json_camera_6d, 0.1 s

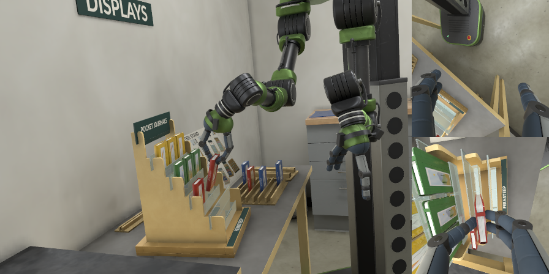R 28 64 1153, -9 95 29, 96 17 -24, 9, tips 0 -12 145, 12 14 146, -12 14 146. L 368 108 954, 5 91 41, 22 39 -90, 126, tips 0 75 145, 12 -74 147, -12 -74 147. Base. Camera 504, -11 -98 -16
{"right": {"position": [0.028, 0.064, 1.153], "rotation": [0.276, -0.260, 0.925, 0.956, 0.169, -0.238], "gripper": 0.009, "thumb": [0.000, -0.012, 0.145], "index": [0.012, 0.014, 0.146], "middle": [-0.012, 0.014, 0.146]}, "left": {"position": [0.368, 0.108, 0.954], "rotation": [0.973, -0.139, 0.182, 0.223, 0.386, -0.895], "gripper": 0.126, "thumb": [0.000, 0.075, 0.145], "index": [0.012, -0.074, 0.147], "middle": [-0.012, -0.074, 0.147]}, "base": [0.000, 0.000, 0.000]}

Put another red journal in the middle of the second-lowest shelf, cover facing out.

{"right": {"position": [0.017, 0.077, 1.162], "rotation": [0.285, -0.261, 0.922, 0.954, 0.170, -0.246], "gripper": 0.000, "thumb": [0.000, -0.004, 0.141], "index": [0.012, 0.006, 0.144], "middle": [-0.012, 0.007, 0.144]}, "left": {"position": [0.368, 0.107, 0.955], "rotation": [0.973, -0.140, 0.182, 0.223, 0.385, -0.895], "gripper": 0.126, "thumb": [0.000, 0.075, 0.145], "index": [0.012, -0.074, 0.147], "middle": [-0.012, -0.074, 0.147]}, "base": [0.000, 0.000, 0.000]}
